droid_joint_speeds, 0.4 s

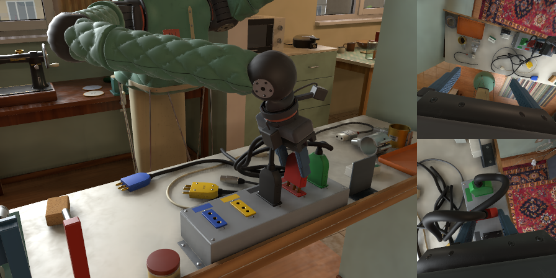R joints 91 31 -95 64 -69 74 119, 1007 -186 1003, 0 37 -93, 100 0 0, 49. L joints 120 27 -96 69 -68 106 -136, 884 149 1427, 0 0 -100, 0 -100 0, 110. Torso joints 688. Camera 1478 -676 1338, -79 48 -39, 52 85 -1

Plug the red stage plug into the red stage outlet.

[-0.07, 0.02, 0.06, -0.04, 0.08, -0.03, -0.10, 0.64, -0.01, -0.01, 0.00, -0.02, 0.00, 0.00, -0.01, 0.00, -0.001]
